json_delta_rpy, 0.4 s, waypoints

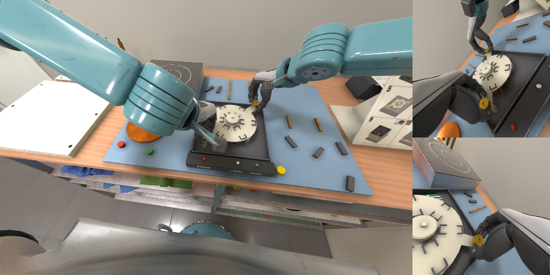R 547 -112 77, -1 -1 -100, 94 33 -1, 29, tips 15 24 125, 24 69 125, 6 69 125. L 393 43 79, 0 -1 -100, -97 25 0, 29, tips 15 -25 125, 24 -68 126, 7 -69 125. Base. Camera 168 9 391, 57 8 -82, 13 -99 0

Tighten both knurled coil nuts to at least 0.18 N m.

{"right": {"position": {"x": 1.9, "y": 0.2, "z": 0.2}, "rotation": {"roll": 0.2, "pitch": 0.0, "yaw": 37.5}, "thumb": {"thumb_x": -0.6, "thumb_y": 0.5, "thumb_z": 0.1}, "index": {"index_x": 0.0, "index_y": -0.9, "index_z": 0.0}, "middle": {"middle_x": 0.0, "middle_y": 0.2, "middle_z": 0.0}}, "left": {"position": {"x": 1.7, "y": 0.6, "z": -0.6}, "rotation": {"roll": 0.3, "pitch": -0.2, "yaw": 38.4}, "grip": 0.29, "thumb": {"thumb_x": 0.2, "thumb_y": 0.2, "thumb_z": 0.0}, "index": {"index_x": 0.0, "index_y": 0.1, "index_z": 0.0}, "middle": {"middle_x": 0.0, "middle_y": -0.1, "middle_z": 0.0}}, "base": {"forward": 0.0, "left": 0.1, "turn_left": 0.0}}
